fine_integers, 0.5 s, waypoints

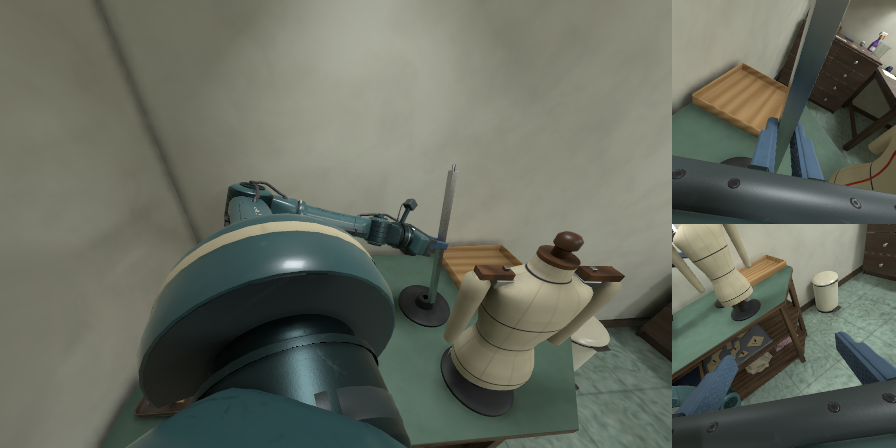R 320 -315 987, 57 71 -42, 75 -66 -9, 110. L 490 482 997, 93 -7 -36, -1 -98 17, 15. Base. Head 72 33. Camera 57 85 1394, 26 80 -54, 95 -30 0
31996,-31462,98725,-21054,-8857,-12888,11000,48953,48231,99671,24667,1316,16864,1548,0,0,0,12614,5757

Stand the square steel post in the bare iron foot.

31983,-31482,98723,-21051,-8855,-12890,11000,49197,47782,99361,24817,-2259,17425,0,4,-5,2,12610,5757
